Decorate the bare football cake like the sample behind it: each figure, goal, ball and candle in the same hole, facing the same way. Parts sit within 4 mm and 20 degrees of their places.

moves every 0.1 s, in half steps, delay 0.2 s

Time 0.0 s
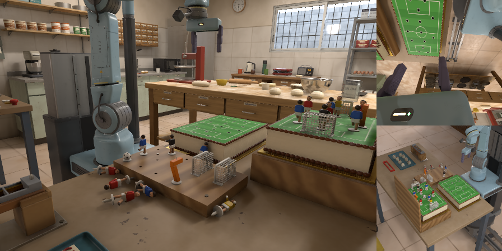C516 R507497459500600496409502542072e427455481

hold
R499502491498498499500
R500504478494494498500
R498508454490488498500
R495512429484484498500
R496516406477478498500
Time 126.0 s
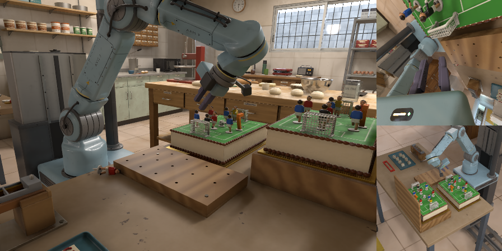C516 R505535415455581538549558435022e456470428

R440500466520444471500
R439502468517444472500
R440502473516444474500
R439504474516442474505
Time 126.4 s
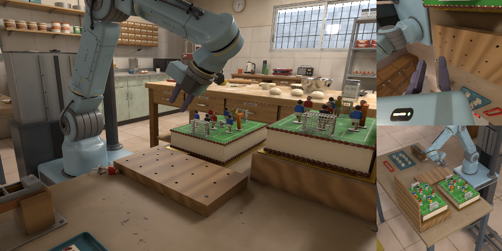C516 R492535407459585533581550471027e444465429

R440506477516442476500
R439508481514440475500
R440510483513440477500
R441512486512440479500
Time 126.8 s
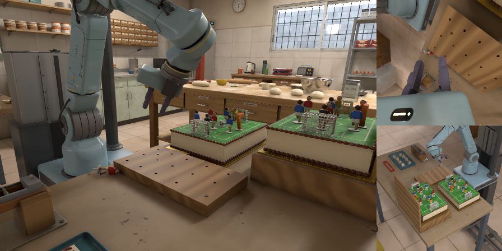C516 R478536402464589526593533515032e433460433

R442516490512440481500
R443520493509438482503
R445526494508438484503
R444532496508438484500
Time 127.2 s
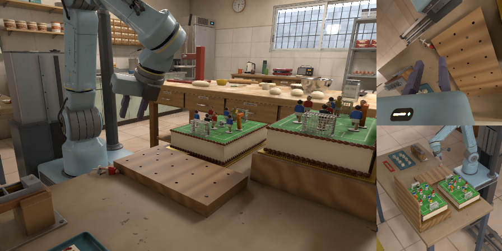C516 R465539399468593519580516558032e425457439

R448544497508438486500
R451554500505440487500
R459558501504450491500
R464558503502462494500
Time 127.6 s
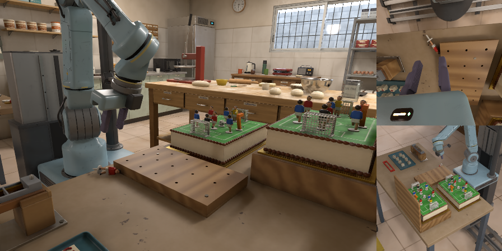C516 R455546398472595512551505586035e421456443

R478542502501478496500
R487528501501488498500
R496512500
R500504500
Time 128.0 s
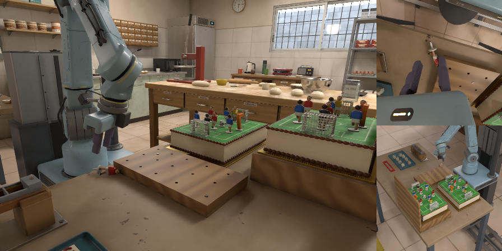C516 R447558399474597506524500597035e419456443

hold
hold
hold
R498510499
R496520499
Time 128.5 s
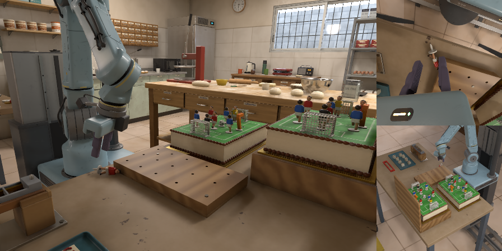C516 R447559399474597505522500598035e420456443

R494534500501498498500
R491544501
R492544499
R492534499
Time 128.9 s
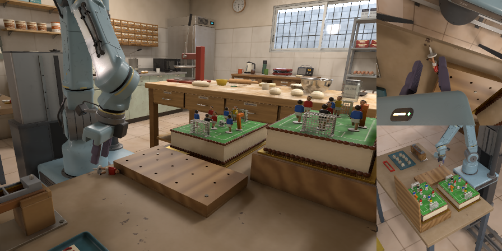C516 R445566399475597505521500598035e422457438

R493522502
R498512499500500500491
R498506493
R497502490500500500478e496502488
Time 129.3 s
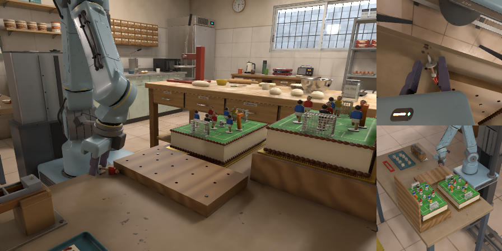C516 R444572398475597505521500598034e424458434

R498500493
hold
hold
R500498500
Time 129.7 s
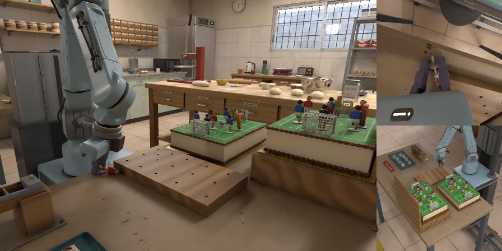C516 R444572397475597506521500598020e423458433

R500494500
R500488500
R502480501
R505470498500496500500
R516460491500488500500
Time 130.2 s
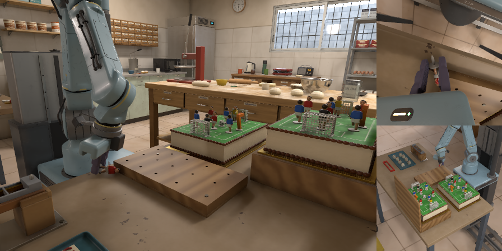C516 R444570397475597505521500598020e422458435

R534456485501480498500
R557458475501468496500
R574466464501456496500
R590476455501446498500
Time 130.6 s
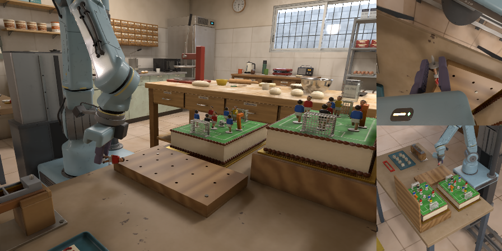C516 R449561395476597503509500600020e422457438

R600486453499440497500
R604496452499440497500
R602504453498440499500
R597510454497442501500
